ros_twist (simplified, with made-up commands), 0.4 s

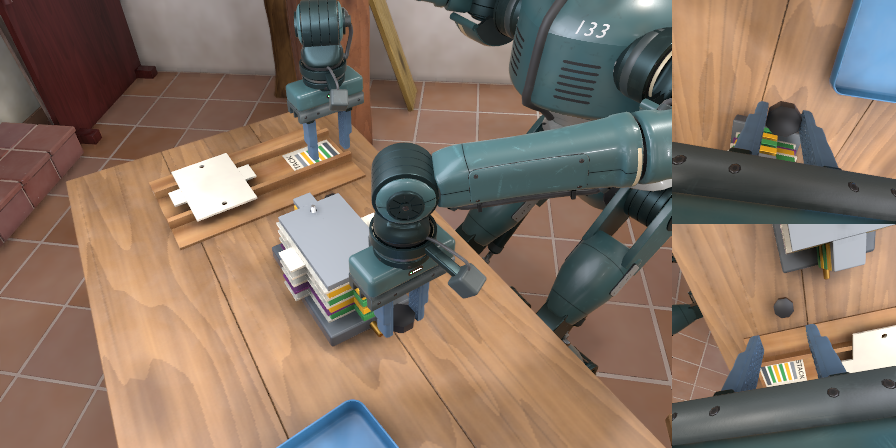R 475 -113 144, 1 -1 -100, 100 -1 1, 48. L 563 231 127, 0 0 -100, 100 2 0, 35. Base. Camera 801 568 671, -32 -66 -68, -87 48 -7

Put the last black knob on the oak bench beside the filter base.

right_twist: {linear: {x: 0.000, y: 0.000, z: 0.000}, angular: {x: 0.00, y: 0.00, z: 0.00}}
right_gripper: {position: 0.048}
left_twist: {linear: {x: -0.001, y: 0.009, z: -0.189}, angular: {x: -0.01, y: 0.00, z: -0.06}}
left_gripper: {position: 0.000}
cmd_vel: {linear: {x: 0.000, y: 0.000}, angular: {z: 0.000}}
